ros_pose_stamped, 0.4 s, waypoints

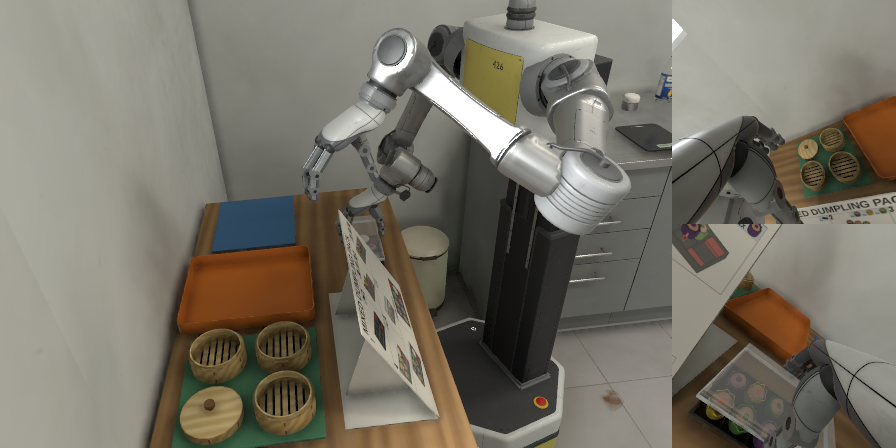R 436 -87 943, 1 -1 -100, 95 -30 1, 90, tips 10 -2 133, 25 106 137, 7 102 135, -11 102 131. L 624 258 1329, 0 0 -100, -100 0 0, 104, tips 9 10 133, 25 -112 135, 7 -113 135, -11 -113 131. Base. Camera 921 1012 1769, -29 -79 -55, -92 38 -6
right_pose: {position: {x: 0.4361, y: -0.0868, z: 0.9426}, orientation: {x: 0.807, y: 0.590, z: 0.000, w: 0.007}}
right_gripper: {position: 0.0899}
right_thumb: {thumb_x: 0.0101, thumb_y: -0.0018, thumb_z: 0.1334}
right_index: {index_x: 0.0247, index_y: 0.1063, index_z: 0.1367}
right_middle: {middle_x: 0.0066, middle_y: 0.1023, middle_z: 0.1352}
right_ring: {ring_x: -0.0105, ring_y: 0.1024, ring_z: 0.1313}
left_pose: {position: {x: 0.6241, y: 0.2576, z: 1.3294}, orientation: {x: 0.707, y: -0.707, z: -0.001, w: 0.001}}
left_gripper: {position: 0.1037}
left_thumb: {thumb_x: 0.0088, thumb_y: 0.0099, thumb_z: 0.1331}
left_index: {index_x: 0.0249, index_y: -0.1125, index_z: 0.1348}
left_middle: {middle_x: 0.0065, middle_y: -0.1126, middle_z: 0.1353}
left_ring: {ring_x: -0.0113, ring_y: -0.1131, ring_z: 0.1313}
base: {forward: 0.0000, left: 0.0000, turn_left: 0.000}

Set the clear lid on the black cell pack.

right_pose: {position: {x: 0.4315, y: -0.0792, z: 0.9261}, orientation: {x: 0.807, y: 0.591, z: 0.001, w: 0.001}}
right_gripper: {position: 0.0750}
right_thumb: {thumb_x: 0.0080, thumb_y: 0.0051, thumb_z: 0.1347}
right_index: {index_x: 0.0247, index_y: 0.1063, index_z: 0.1370}
right_middle: {middle_x: 0.0066, middle_y: 0.0977, middle_z: 0.1351}
right_ring: {ring_x: -0.0102, ring_y: 0.1006, ring_z: 0.1315}
left_pose: {position: {x: 0.6242, y: 0.2571, z: 1.3294}, orientation: {x: 0.707, y: -0.707, z: -0.001, w: 0.001}}
base: {forward: 0.0002, left: -0.0001, turn_left: 0.001}
